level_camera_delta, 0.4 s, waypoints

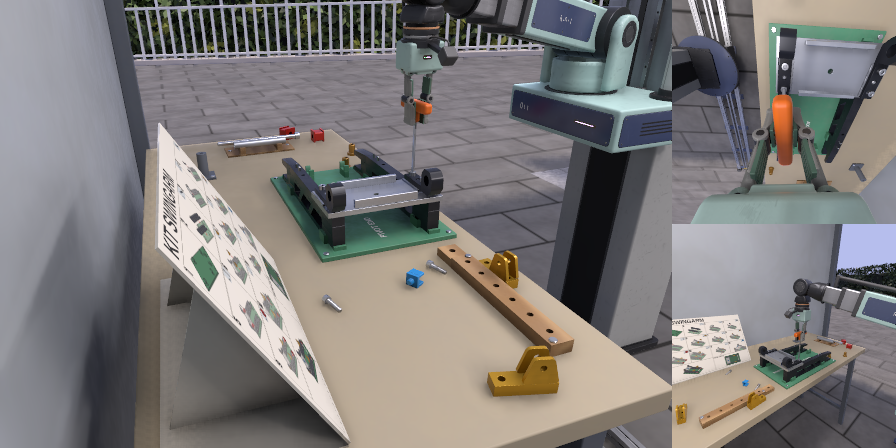R 147 221 949, -1 100 2, -91 0 -40, 16. Base. Camera 1237, -1 43 91, 100 3 0

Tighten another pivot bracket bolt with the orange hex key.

R503501503500390500484 B500500500
